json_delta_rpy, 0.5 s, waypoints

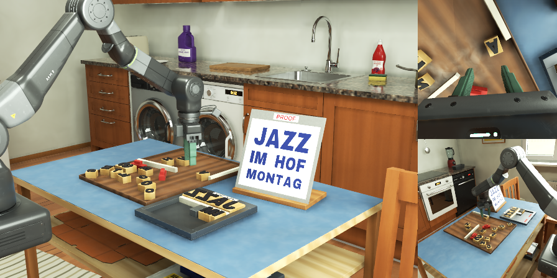R 664 -94 71, 0 0 -100, -48 -88 0, 50. Base. Camera -381 -1232 530, 68 69 -25, 71 -71 -1

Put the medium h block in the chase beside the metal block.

{"arm": {"position": {"x": 66.1, "y": 98.3, "z": -8.6}, "rotation": {"roll": 0.3, "pitch": 0.1, "yaw": 21.5}}, "base": {"forward": -0.2, "left": -0.2, "turn_left": 0.0}}
